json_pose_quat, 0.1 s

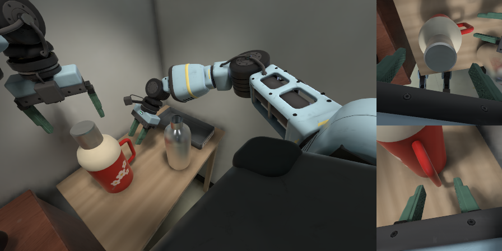R 602 -162 127, 1 66 -75, 100 0 1, 47. L 574 -35 319, 0 0 -100, -21 -98 0, 105. Base. Camera 177 -56 566, 53 -49 -70, -68 -73 0
{"right": {"position": [0.602, -0.162, 0.127], "rotation": [0.246, -0.662, -0.662, -0.249], "gripper": 0.047}, "left": {"position": [0.574, -0.035, 0.319], "rotation": [0.001, -0.994, 0.105, 0.001], "gripper": 0.105}, "base": [0.000, 0.000, 0.000]}

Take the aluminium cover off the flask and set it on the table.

{"right": {"position": [0.598, -0.154, 0.127], "gripper": 0.044}, "left": {"position": [0.571, -0.036, 0.306]}}
